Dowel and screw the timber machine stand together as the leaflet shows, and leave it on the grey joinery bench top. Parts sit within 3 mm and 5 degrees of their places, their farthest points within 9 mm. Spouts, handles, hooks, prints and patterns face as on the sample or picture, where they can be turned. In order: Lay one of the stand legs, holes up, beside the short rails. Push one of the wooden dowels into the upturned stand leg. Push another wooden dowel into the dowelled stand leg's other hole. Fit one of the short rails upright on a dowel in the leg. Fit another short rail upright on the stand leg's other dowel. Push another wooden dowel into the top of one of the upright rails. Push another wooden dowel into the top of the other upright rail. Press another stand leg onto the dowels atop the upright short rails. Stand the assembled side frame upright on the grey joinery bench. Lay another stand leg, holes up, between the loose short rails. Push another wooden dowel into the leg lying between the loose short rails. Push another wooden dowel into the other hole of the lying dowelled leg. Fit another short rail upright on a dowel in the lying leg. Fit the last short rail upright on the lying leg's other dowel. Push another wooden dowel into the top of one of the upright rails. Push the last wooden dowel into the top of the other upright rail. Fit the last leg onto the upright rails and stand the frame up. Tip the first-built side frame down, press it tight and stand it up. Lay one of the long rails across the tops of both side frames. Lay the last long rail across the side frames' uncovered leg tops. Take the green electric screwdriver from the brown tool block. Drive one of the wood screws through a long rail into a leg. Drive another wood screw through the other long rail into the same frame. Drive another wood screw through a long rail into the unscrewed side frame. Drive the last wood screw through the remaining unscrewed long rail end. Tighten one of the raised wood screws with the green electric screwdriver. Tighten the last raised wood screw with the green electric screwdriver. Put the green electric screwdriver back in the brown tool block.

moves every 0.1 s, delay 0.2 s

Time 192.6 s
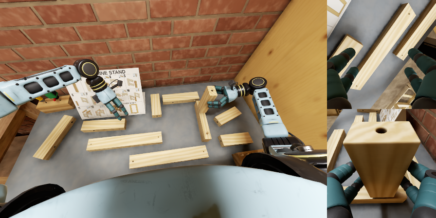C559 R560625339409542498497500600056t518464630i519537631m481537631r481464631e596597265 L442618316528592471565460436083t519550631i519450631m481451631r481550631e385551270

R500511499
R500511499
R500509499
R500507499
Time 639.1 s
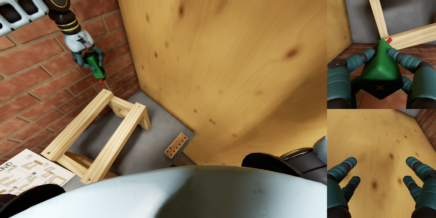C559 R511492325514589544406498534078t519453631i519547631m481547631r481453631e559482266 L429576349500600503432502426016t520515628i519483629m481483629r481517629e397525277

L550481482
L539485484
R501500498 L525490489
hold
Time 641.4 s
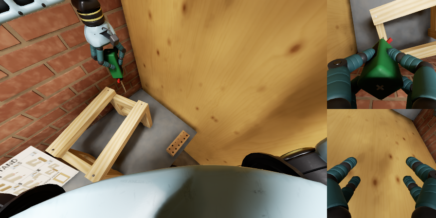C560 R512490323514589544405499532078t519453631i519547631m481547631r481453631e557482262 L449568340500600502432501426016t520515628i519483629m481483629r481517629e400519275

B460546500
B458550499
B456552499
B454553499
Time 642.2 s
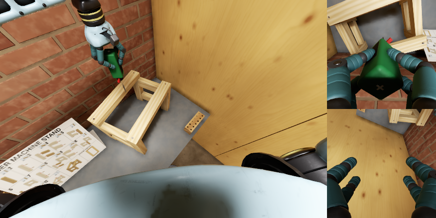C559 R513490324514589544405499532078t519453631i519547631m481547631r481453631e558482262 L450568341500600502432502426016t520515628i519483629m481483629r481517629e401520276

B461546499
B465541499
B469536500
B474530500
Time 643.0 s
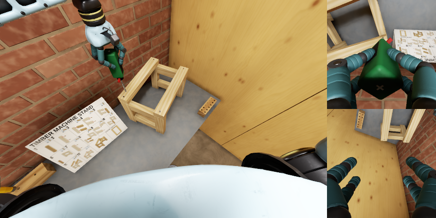C559 R513490325514589544405499532078t519453631i519547631m481547631r481453631e561482266 L450568342500600502432502426016t520515628i519483629m481483629r481517629e405520280

L504499501
hold
hold
hold
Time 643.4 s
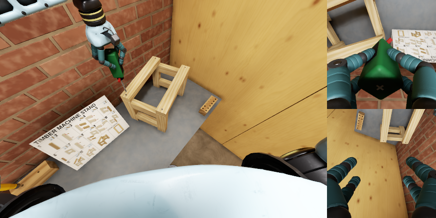C559 R513490325514589544405499532078t519453631i519547631m481547631r481453631e560482266 L450568342500600502432502426016t520515628i519483629m481483629r481517629e404520279

hold
hold
hold
hold
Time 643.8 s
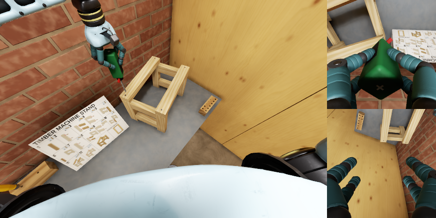C559 R512490324514589544405499532078t519453631i519547631m481547631r481453631e560482266 L450568341500600502432502426016t520515628i519483629m481483629r481517629e404520279

L512501497
L523503493500500501500
L537506487499501502500
L546509484499501503500
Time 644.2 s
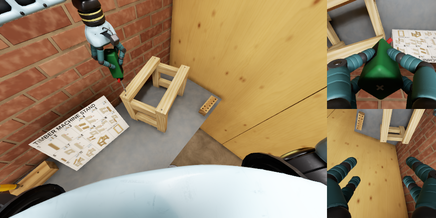C559 R512490324514589544405499532078t519453631i519547631m481547631r481453631e560482265 L451569341500600502432502426016t520515628i519483629m481483629r481517629e405520279

L553511482499501503500e530497514
L555513481499501503500e533497514
L555514480499500501500e531499512
L553514479500500498500e528502511
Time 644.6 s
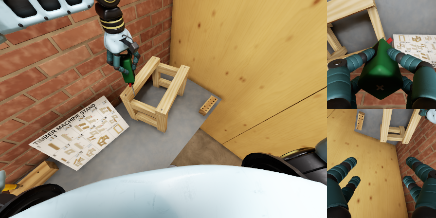C559 R512490324514589544405499532078t519453631i519547631m481547631r481453631e560482266 L467572336497600501432498427016t520515628i519483629m481483629r481517629e414519284

L551515479501499497500e525504509
L546516480502499496500e523504508
L537517483502499497500
L526515487
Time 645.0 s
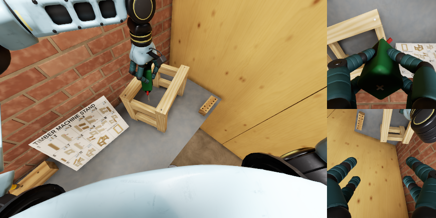C559 R512490324514589544405499532078t519453631i519547631m481547631r481453631e560482265 L485578330497600501432499427016t520515628i519483629m481483629r481517629e424519288

L514510492501500498500i500549453m500549452r500451454
hold
hold
hold
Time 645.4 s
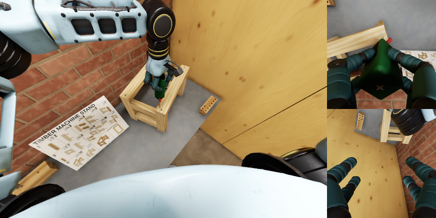C559 R512490324514589544405499532078t519453631i519547631m481547631r481453631e559482266 L494583326500600503432502426016t520515628i519483629m481483629r481517629e427521289

hold
hold
hold
hold
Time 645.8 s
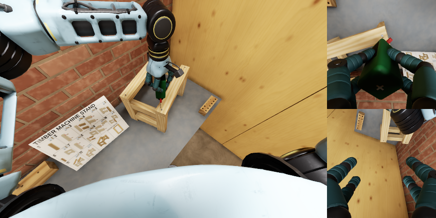C559 R512490324514589544405499532078t519453631i519547631m481547631r481453631e560482266 L494583326500600503432502426016t520515628i519483629m481483629r481517629e427521289

L499498498
hold
hold
hold
L501501498
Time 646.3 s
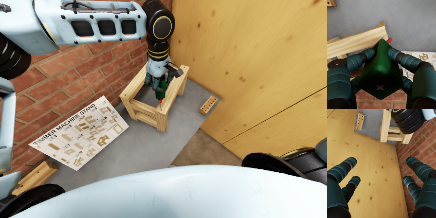C559 R512490324514589544405499532078t519453631i519547631m481547631r481453631e560482266 L494583326500600503432502426016t520515628i519483629m481483629r481517629e426521289

L501503498501499500500
L502505498
L502505498
hold
L500501499
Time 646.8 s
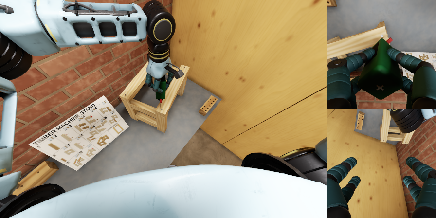C559 R512490324514589544405499532078t519453631i519547631m481547631r481453631e560482266 L495585326500600503433503426016t520515628i519483629m481483629r481517629e427521289

hold
hold
hold
L500501498
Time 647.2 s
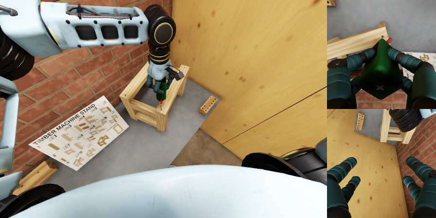C559 R512490324514589544405499532078t519453631i519547631m481547631r481453631e560482266 L495586326500600503433503426016t520515628i519483629m481483629r481517629e427522289

L500504498500499499500
L500507498
L500507498
L500509498
L500510499500501500500
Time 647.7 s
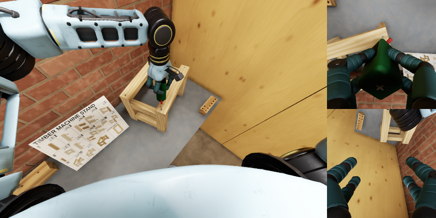C559 R512490324514589544405499532078t519453631i519547631m481547631r481453631e560482266 L495587326501600504434503425016t520515628i519483629m481483629r481517629e426522290

L500510499
hold
R500500501
hold
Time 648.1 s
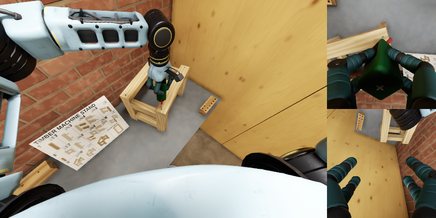C559 R512490325514589544405499532078t519453631i519547631m481547631r481453631e560482267 L495588327501600504434504425016t520515628i519483629m481483629r481517629e426523291

hold
hold
hold
hold
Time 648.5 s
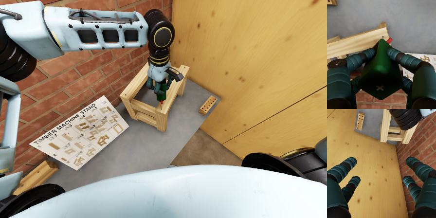C559 R512490325514589544405499532078t519453631i519547631m481547631r481453631e560482267 L495588327501600504435504425016t520515628i519483629m481483629r481517629e427523291

hold
L500511499
L500512499
hold
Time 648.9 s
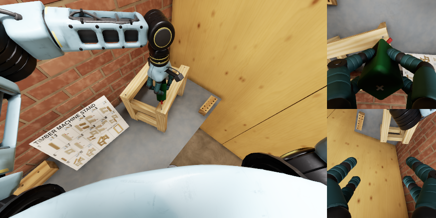C559 R512490325514589544405499532078t519453631i519547631m481547631r481453631e560482267 L495588327501600504435504424016t520515628i519483629m481483629r481517629e427523291

hold
L500513500
hold
hold
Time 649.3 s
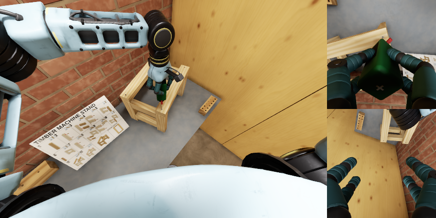C559 R512490325514589544405499532078t519453631i519547631m481547631r481453631e560482267 L495588327501600504435504424016t520515628i519483629m481483629r481517629e427523291

hold
L499513500
hold
hold
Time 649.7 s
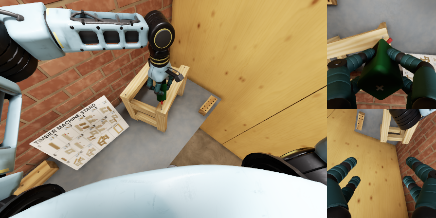C559 R512490325514589544405499532078t519453631i519547631m481547631r481453631e560482267 L495588327501600504435504424016t520515628i519483629m481483629r481517629e427523291

hold
L500513499
hold
hold
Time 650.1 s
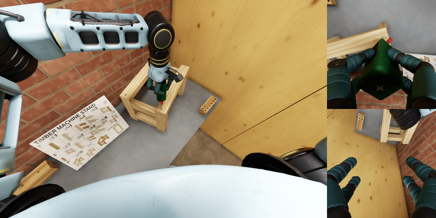C559 R512490325514589544405499532078t519453631i519547631m481547631r481453631e560482267 L495589327501600504435504424016t520515628i519483629m481483629r481517629e427524291

L499513500
hold
L499513500
hold
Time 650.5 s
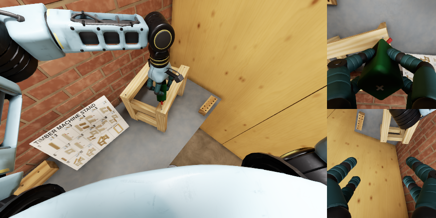C559 R512490325514589544405499532078t519453631i519547631m481547631r481453631e560482267 L495589327501600504435504424016t520515628i519483629m481483629r481517629e427524291

hold
L500514500
hold
hold
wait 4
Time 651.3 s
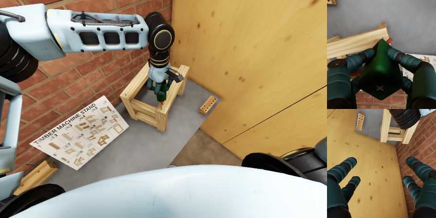C559 R512490325514589544405499532078t519453631i519547631m481547631r481453631e560482267 L495589327501600505435504424016t520515628i519483629m481484629r481517629e427524292

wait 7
L499505500
L499496500e500495498
L500489500
L500485499
L500486497
hold
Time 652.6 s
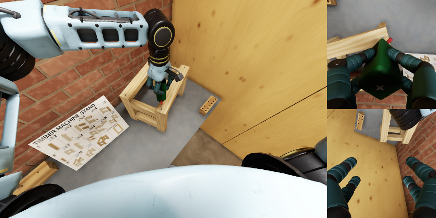C559 R512490325514589544405499532078t519453631i519547631m481547631r481453631e559482265 L495586326501600503434503425016t520515628i519483629m481483629r481517629e427521289

L500496496
hold
hold
hold
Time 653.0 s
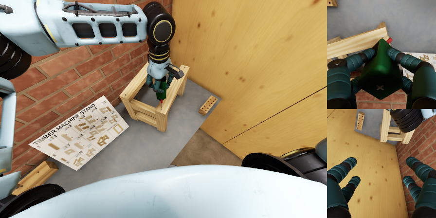C559 R513489324514589544405499532078t519453631i519547631m481547631r481453631e560482266 L495584326501600504433503426016t520515628i519483629m481483629r481517629e427521289

hold
hold
L500499498
hold
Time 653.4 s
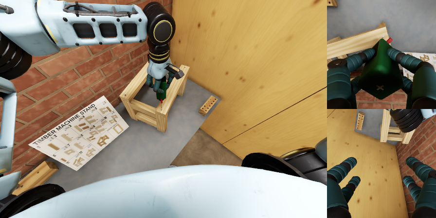C559 R512490324514589544405499532078t519453631i519547631m481547631r481453631e560482265 L495585326501600503433503426016t520515628i519483629m481483629r481517629e427521289

L499500499
hold
hold
hold
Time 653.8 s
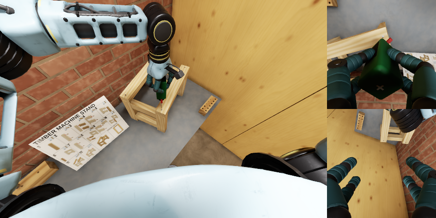C559 R512490324514589544405499532078t519453631i519547631m481547631r481453631e560482266 L495585326501600503433503426016t520515628i519483629m481483629r481517629e426521289

L495494500
L489490503
L476489510500499500500
L464492518500498500500
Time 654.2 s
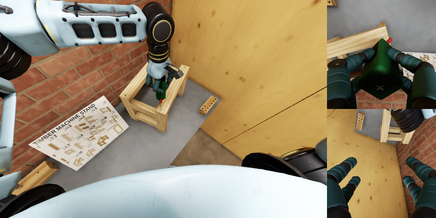C559 R512490324514589544405499532078t519453631i519547631m481547631r481453631e560482265 L493584326501600504433503426016t520515628i519483629m481483629r481517629e425521289

L453494525
L447495530500498500500e476504494
L445495532e478504494
L445495531e480505494
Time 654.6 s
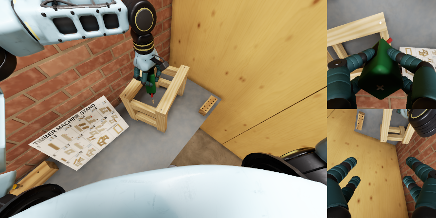C559 R512490324514589544405499532078t519453631i519547631m481547631r481453631e560482266 L481582333501600503435503424016t520515628i519483629m481483629r481517629e419522288

L445496530501501501500e483506495
L445497528
L444498523501502501500
L445501517
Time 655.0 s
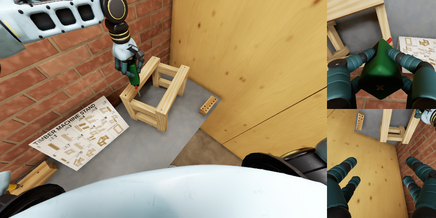C559 R513490324514589544405499532078t519453631i519547631m481547631r481453631e560482265 L462581345501600503435503424016t520515628i519483629m481483629r481517629e412523285

L455506509500502501500
L467509502
L483507498
hold
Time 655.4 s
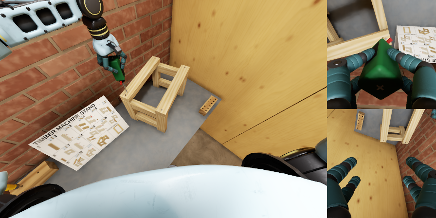C559 R512490324514589544405499532078t519453631i519547631m481547631r481453631e560482265 L444582351501600503433503426016t520515628i519483629m481483629r481517629e405526283

L500500498
hold
hold
L501498499
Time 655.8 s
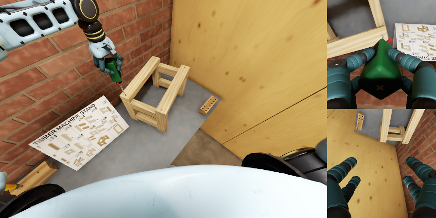C559 R513490324514589544405499532078t519453631i519547631m481547631r481453631e560482265 L441584351501600503433503426016t520515628i519483629m481483629r481517629e403528282

hold
L501500498
L502504498500501499500
L502508498e501502501
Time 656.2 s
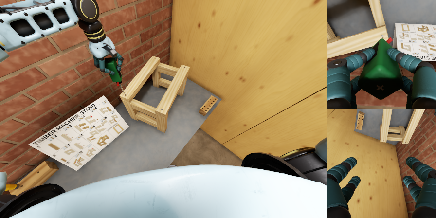C559 R512490324514589544405499532078t519453631i519547631m481547631r481453631e560482265 L441584351501600503433503426016t520515628i519483629m481483629r481517629e403528282

L502508498
L502507499
L501506499
L501507498
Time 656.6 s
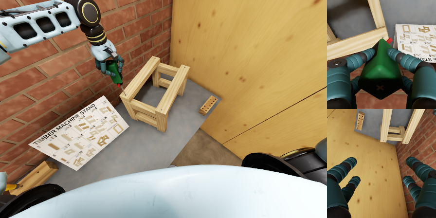C559 R513490324514589544405499532078t519453631i519547631m481547631r481453631e560482265 L442587351502600503432504426016t520515628i519483629m481483629r481517629e403528282

L501508498
L501509498
L500509499500501500500
hold
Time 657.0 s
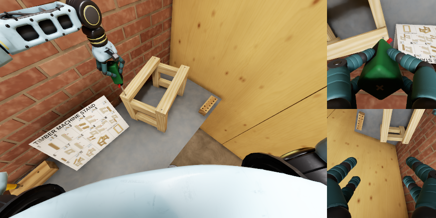C559 R512490324514589544405499532078t519453631i519547631m481547631r481453631e560482267 L442588351501600504433504426016t520515628i519483629m481483629r481517629e403529283

hold
hold
hold
hold
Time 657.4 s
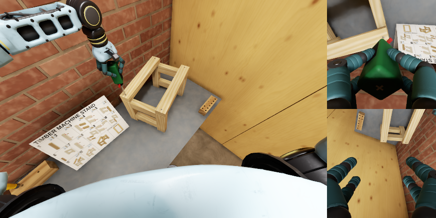C559 R512490325514589544405499532078t519453631i519547631m481547631r481453631e559482267 L441588352501600504433504426016t520515628i519483629m481483629r481517629e402529283

hold
hold
L500511500
L500513500
